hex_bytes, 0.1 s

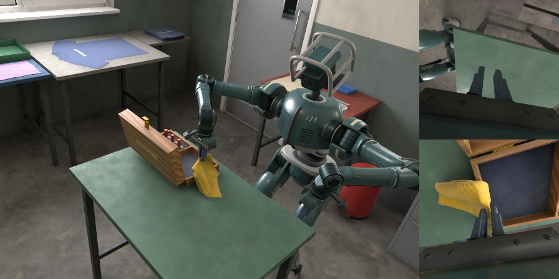R 52 878 1245, 0 100 0, -66 0 75, 9. L 417 836 892, -14 98 15, -74 0 -67, 20. Base. Camera 988, 5 53 85, 100 -10 0

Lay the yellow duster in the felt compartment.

8018AB85D800800800F3D800800800800800800D28800800800
